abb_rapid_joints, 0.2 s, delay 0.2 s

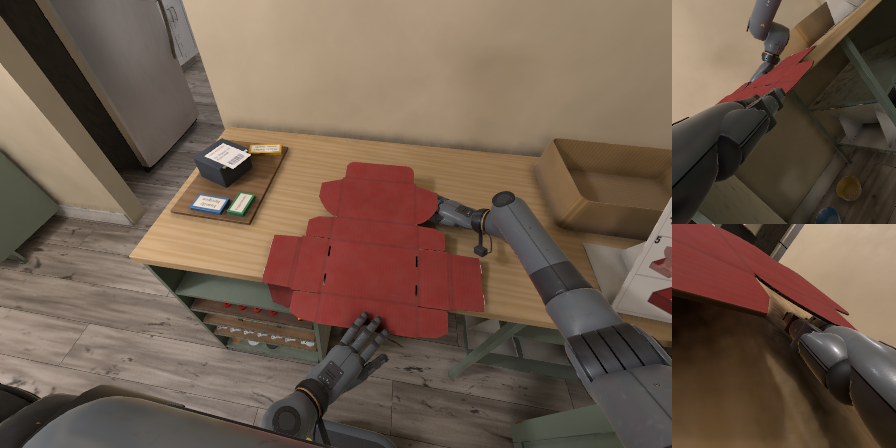R joints 40 26 -26 51 94 -46 -69, 704 -150 762, 21 32 -92, 54 75 38, 28, tips 58 103 74, 33 142 96, 6 153 102, -22 144 98. L joints -28 34 -53 109 -84 -22 91, 297 7 734, 41 -20 -89, -78 43 -45, 28, tips 58 -103 74, 33 -142 97, 6 -153 101, -22 -144 96. Torso joints 658. Base. Head 12 50. Camera 126 16 1408, 63 13 -77, 21 -98 0
T_ROB_R: MoveAbsJ [39.7,26.3,-25.7,51.2,94.1,-46.3,-68.9], vmax, fine, tool0;
T_ROB_R: g_MoveTo 28.1;
T_ROB_R: Set_thumb [58.0,103.1,73.8];
T_ROB_R: Set_index [33.3,142.4,96.4];
T_ROB_R: Set_middle [5.6,152.9,101.9];
T_ROB_R: Set_ring [-21.9,144.2,97.5];
T_ROB_L: MoveAbsJ [-28.0,34.3,-52.7,109.1,-83.8,-22.4,91.5], vmax, fine, tool0;
T_ROB_L: g_MoveTo 28.2;
T_ROB_L: Set_thumb [58.4,-103.0,73.9];
T_ROB_L: Set_index [33.2,-142.2,97.4];
T_ROB_L: Set_middle [5.6,-153.2,100.9];
T_ROB_L: Set_ring [-21.9,-144.3,96.0];
Set_torso [657.7];
Set_base [0.0,0.0,0.0];
Set_head [11.9,50.0];

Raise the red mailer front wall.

T_ROB_R: MoveAbsJ [41.3,24.8,-28.5,50.6,93.8,-43.6,-67.0], vmax, fine, tool0;
T_ROB_R: Set_thumb [58.0,103.0,73.8];
T_ROB_R: Set_index [33.2,142.3,96.9];
T_ROB_R: Set_middle [5.6,152.5,102.2];
T_ROB_R: Set_ring [-22.1,144.3,97.4];
T_ROB_L: MoveAbsJ [-27.7,34.6,-53.7,113.1,-74.1,-24.0,81.2], vmax, fine, tool0;
T_ROB_L: g_MoveTo 28.4;
T_ROB_L: Set_thumb [58.9,-102.7,74.4];
T_ROB_L: Set_index [33.3,-142.4,96.3];
T_ROB_L: Set_middle [5.6,-152.5,101.8];
T_ROB_L: Set_ring [-21.9,-143.4,97.6];
